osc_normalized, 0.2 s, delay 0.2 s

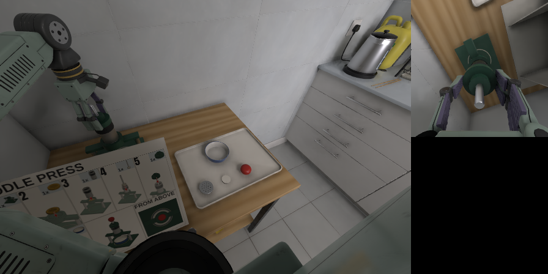R 754 97 228, 0 0 -100, -90 43 0, 64. Base. Head -26 47. Camera 228 -36 576, 61 -31 -73, -45 -90 0

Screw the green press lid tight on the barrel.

[0.000, 0.000, 0.000, 0.000, 0.001, -0.716, 0.10, 0.000, 0.000, 0.000, 0.000, 0.000]
